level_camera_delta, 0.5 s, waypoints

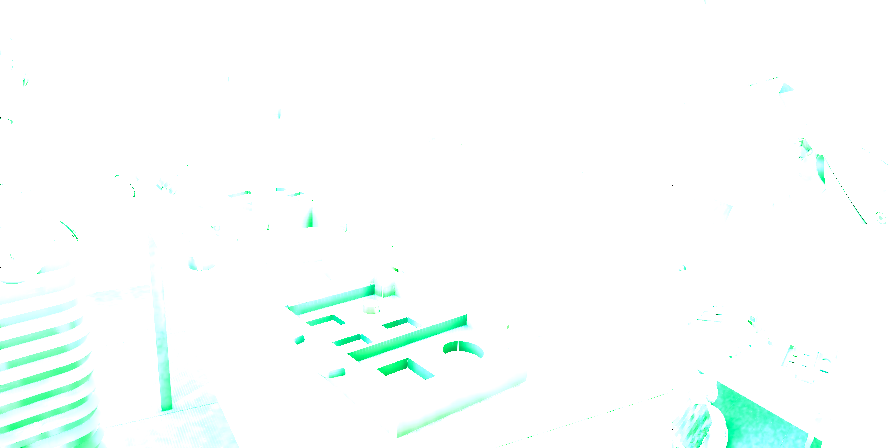R -214 412 1091, 16 85 -51, 95 1 32, 43, tips 15 7 124, 15 86 125, 6 43 74, -10 40 66, -21 39 60. Base. Camera 495, 1 31 95, 100 -2 0

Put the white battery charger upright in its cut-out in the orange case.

R500500500500500500501t500500500m500500500r500500499l500500500 B483519575
